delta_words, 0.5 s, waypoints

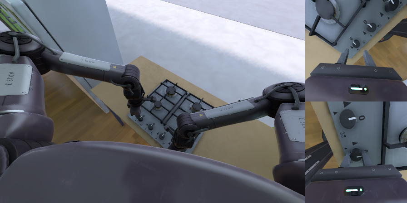R 126 653 93, 0 100 0, 72 0 70, 33. L -82 564 269, 0 100 0, -7 0 -100, 46. Base. Head 10 58. Camera 1535, 0 85 53, 100 0 0

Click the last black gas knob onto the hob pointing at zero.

R up 2 tipaway 0 open 17 L up 1 tipaway 0 open 4 B500500500 E500500
